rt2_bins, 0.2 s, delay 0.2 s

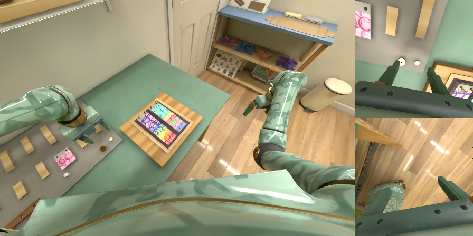R 439 -457 15, 0 0 -100, 0 -100 0, 110. L 368 290 85, 0 0 -100, 71 -71 0, 65. Base. Camera 144 -7 532, 51 -6 -86, -11 -99 0

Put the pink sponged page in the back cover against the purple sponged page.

0 128 128 128 128 128 128 0 112 162 120 128 128 128 104 128 128 128
